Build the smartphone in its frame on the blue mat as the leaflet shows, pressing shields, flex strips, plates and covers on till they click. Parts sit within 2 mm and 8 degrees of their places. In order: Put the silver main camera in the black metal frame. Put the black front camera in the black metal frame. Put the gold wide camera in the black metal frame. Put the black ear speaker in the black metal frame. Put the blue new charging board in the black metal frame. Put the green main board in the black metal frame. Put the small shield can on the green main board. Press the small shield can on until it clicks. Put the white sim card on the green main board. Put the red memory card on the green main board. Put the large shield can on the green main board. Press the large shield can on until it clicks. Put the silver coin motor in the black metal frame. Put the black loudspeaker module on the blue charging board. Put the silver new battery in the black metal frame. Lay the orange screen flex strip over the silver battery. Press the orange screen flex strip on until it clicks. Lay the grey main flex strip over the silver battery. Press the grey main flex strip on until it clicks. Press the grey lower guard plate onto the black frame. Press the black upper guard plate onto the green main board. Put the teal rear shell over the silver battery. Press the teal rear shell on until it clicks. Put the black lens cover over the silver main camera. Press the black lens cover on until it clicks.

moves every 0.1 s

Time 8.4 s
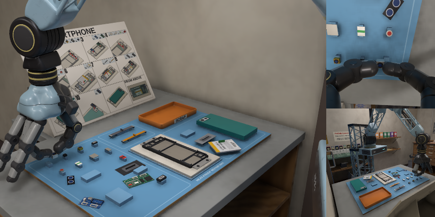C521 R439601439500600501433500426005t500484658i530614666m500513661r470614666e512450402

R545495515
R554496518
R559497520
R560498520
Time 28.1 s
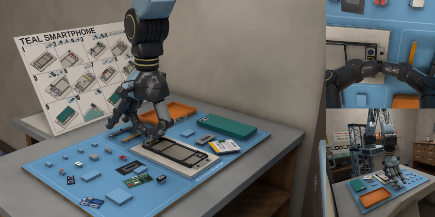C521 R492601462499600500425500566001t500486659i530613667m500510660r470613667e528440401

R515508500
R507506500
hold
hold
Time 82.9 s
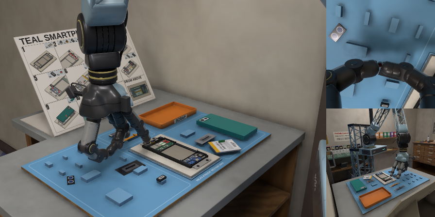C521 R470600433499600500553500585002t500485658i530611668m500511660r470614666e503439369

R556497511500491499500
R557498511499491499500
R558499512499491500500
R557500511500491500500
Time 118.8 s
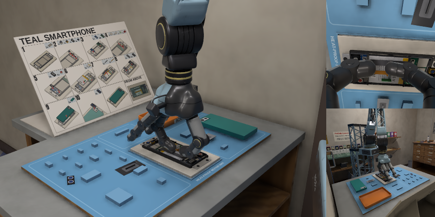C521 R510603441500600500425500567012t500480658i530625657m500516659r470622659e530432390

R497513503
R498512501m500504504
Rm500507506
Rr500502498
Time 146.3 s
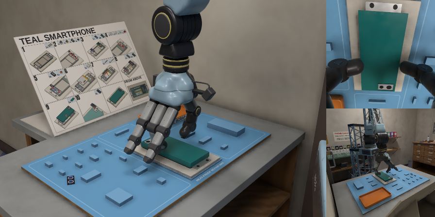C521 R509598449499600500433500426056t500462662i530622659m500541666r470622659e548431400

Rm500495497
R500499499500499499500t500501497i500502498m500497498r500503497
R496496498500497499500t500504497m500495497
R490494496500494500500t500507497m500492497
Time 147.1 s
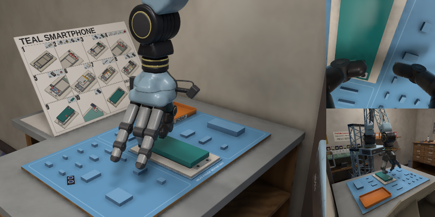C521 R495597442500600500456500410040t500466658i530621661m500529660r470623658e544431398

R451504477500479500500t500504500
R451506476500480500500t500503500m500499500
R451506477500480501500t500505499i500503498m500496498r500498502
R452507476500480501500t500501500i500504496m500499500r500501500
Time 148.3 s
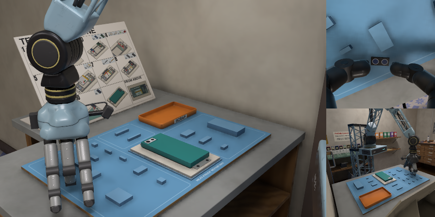C521 R451606421500600500526500404029t500472658i530625657m500525660r470620662e519445402

R500500500r500505496
hold
hold
R500505500
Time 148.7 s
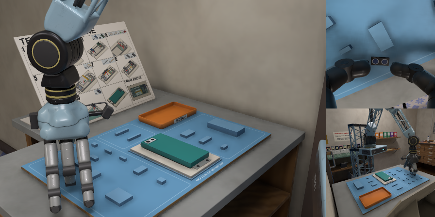C521 R451606421500600500526500403029t500472658i530625657m500525660r470624657e520445402

R501509500t500502500m500498500
R500508500t500505500m500495500
hold
R500500500t500504500m500495500
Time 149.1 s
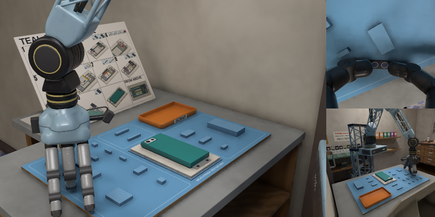C521 R451608421500600500526500403021t500476658i530625657m500521660r470625657e518447403

Rt500503500m500495500
Rt500503500m500499500
Rt500503500m500501500
Rt500504500
Rt500504500
Rt500504500
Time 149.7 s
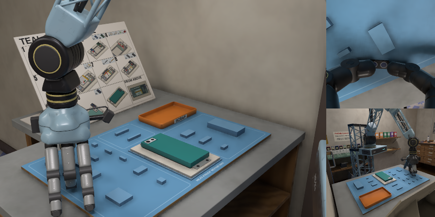C521 R451608422500600500526500403016t500481658i530625657m500520660r470625657e518446403

Rt500504500
hold
Rt500503500
Rt500503500
Rt500503500
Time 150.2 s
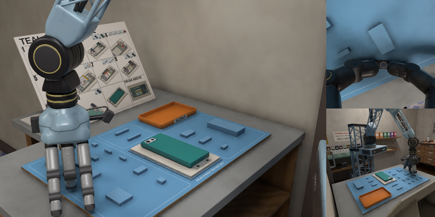C521 R451608422500600500526500403011t500486658i530625657m500520660r470625657e518447403

Rt500503500
Rt500503500
Rt500503500
Rt500503500
Rt500503500
Rt500499500i500499501m500497499r500499501
Rt500499499i500496503m500496498r500496503
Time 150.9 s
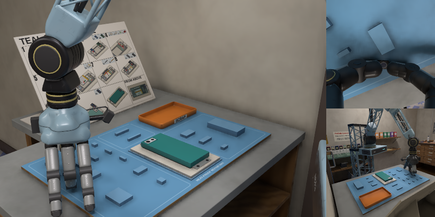C521 R451608421500600500526500403006t500490657i530624657m500519660r470624657e518447403

Ri500495505r500495505
Ri500495504m500497499r500494505
Ri500493506r500493506
Rt500499501i500505496m500500501r500505496
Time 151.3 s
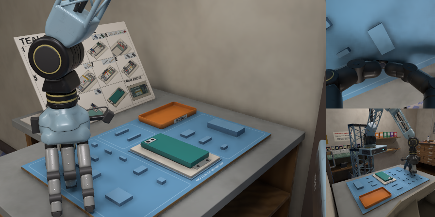C521 R451608421500600500526500403004t500489657i530618663m500516659r470617664e518447403

Rt500502501m500497501r500507494
hold
Rm500496501
Rm500495500
Rm500495500
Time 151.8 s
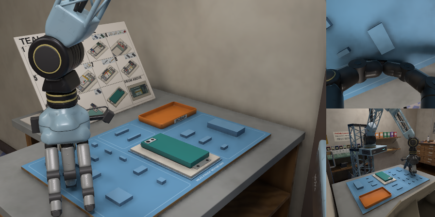C521 R451608421500600500526500403000t500491658i530624658m500512660r470625657e518447403

Rt500495500m500500499
R500498500t500491500m500505500
R500496500t500488501m500510500
R500495500t500488500m500511500
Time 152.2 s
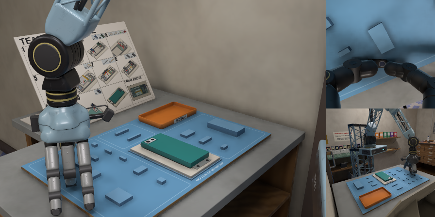C521 R451607421500600500526500403013t500481658i530624658m500518660r470625657e519446402

R500496500t500488501m500510500
R500497500
R500497500t500495500
hold
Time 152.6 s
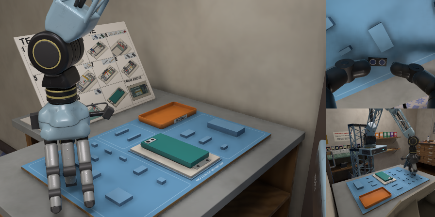C521 R451606421500600500526500403030t500472658i530624658m500525660r470625657e520445402

hold
hold
R499502502500499500500
R498504504
R499506504
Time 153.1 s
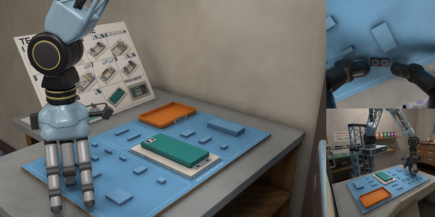C521 R451607422500600500527500404030t500472658i530624658m500526660r470625657e519446403

R500506501
R500504500
R500502499
hold
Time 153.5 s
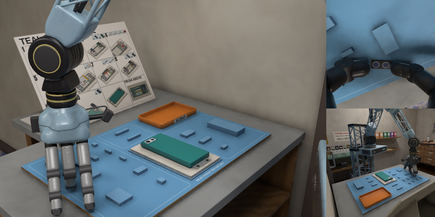C521 R451608423500600500527500404031t500472658i530624658m500526660r470625657e518447404

Rt500504500m500498500
Rt500507500m500495500
hold
Rm500495500
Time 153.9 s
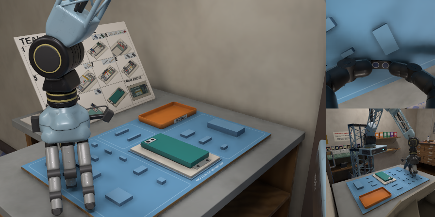C521 R451608423500600500527500404024t500475659i530624658m500523660r470625657e518447404

Rt500499499m500499499
Rt500500498i500498501m500496498r500498502
Ri500496503m500497498r500495504
Rt500502499i500496504m500497499r500494505
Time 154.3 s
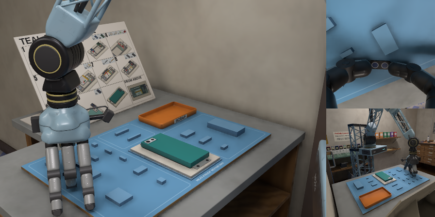C521 R451608423500600500527500404024t500474658i530619662m500522660r470622659e518447403

Ri500499501
Ri500499501r500494504
Rr500494504
Ri500498502r500494504
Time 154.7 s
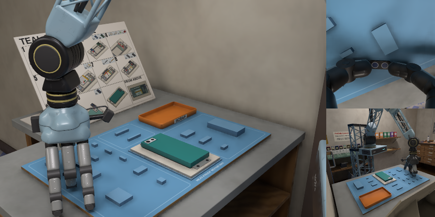C521 R451608423500600500527500404024t500474658i530619662m500522660r470613666e518447404

hold
hold
R500497500r500498502
R500494501500500500500
R503491503500503500500
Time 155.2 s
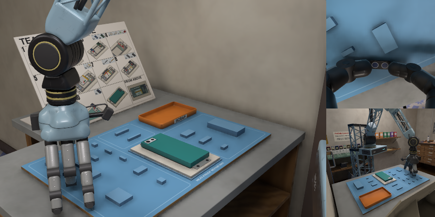C521 R451607423500600500527500404024t500474658i530617663m500522660r470611667e519447403

R508490507500507500500
R517491513500514500500
R525491520500521500500
R533492527500524500500
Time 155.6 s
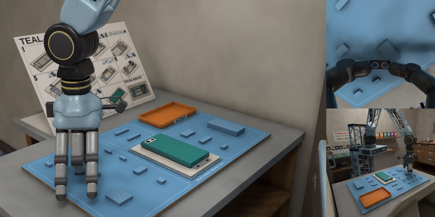C521 R459603429500600500503500400024t500474658i530617664m500522660r470611668e524443402

R540492533500525500500e520489499
R545493535500524500500e521490501
R545494536500524500500
R544495536500524499500
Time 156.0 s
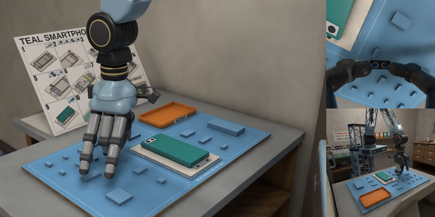C521 R475600442499600500472500404024t500474658i530617664m500522660r470611668e533438403

R543497535500524499500
R536498530500524499500
R529500523500523500500
R519503516500518500500
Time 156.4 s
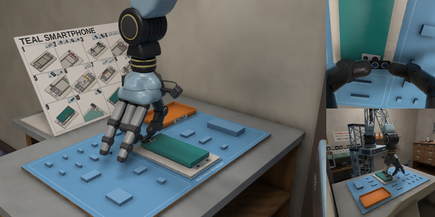C521 R492600455499600500437500422024t500474658i530617664m500522660r470611668e539437405

R512506509501511499500
R506505504501505499500
hold
hold
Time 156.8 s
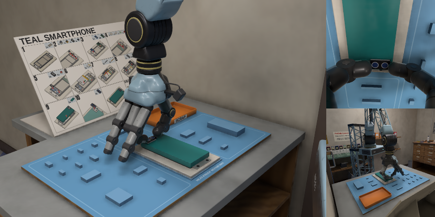C521 R494601457500600501432500427024t500474658i530617664m500522660r470610668e539438406

hold
R500501500
R500502500
hold
hold
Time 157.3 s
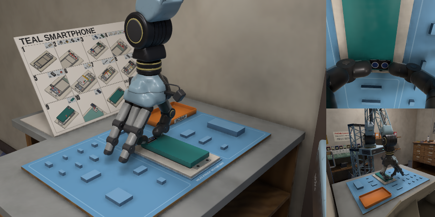C521 R494602457500600501432501426024t500474658i530617664m500522660r470610668e539438406

R500500500
hold
R500500500499500501500r500501499
Rt500501500m500499500r500500499
Rt500499500m500501500r500500501
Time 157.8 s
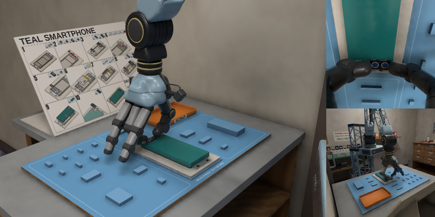C521 R494602457499600500432499426024t500474658i530617664m500522660r470610668e539438407

R500498500
R500496500t500498500m500502500
R500495500t500499500i500502498m500502500r500503498
R500496500t500503500i500508493m500498500r500514489
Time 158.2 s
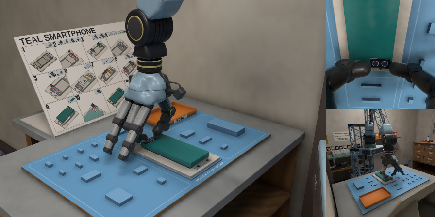C521 R494600457499600500432499426027t500473658i530618663m500524660r470612667e540438406

Rt500506500m500495500
hold
R500501500t500504500m500495500
R500502501t500503500m500496500
